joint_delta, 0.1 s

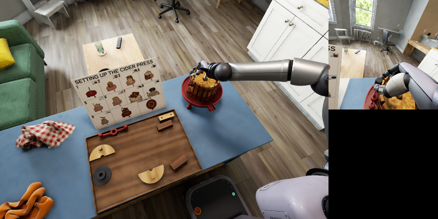R joints 125 8 39 80 80 34 -51, 666 22 252, 32 47 -82, 84 -55 2, 7, tips 14 27 104, 13 53 105, 6 38 52, -8 37 46. Torso joints 731. Base. Camera 208 348 850, 46 -18 -87, -36 -93 0

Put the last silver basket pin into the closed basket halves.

R483493487504460489545493t500508498i501492498m500500500r500500500 B500500500
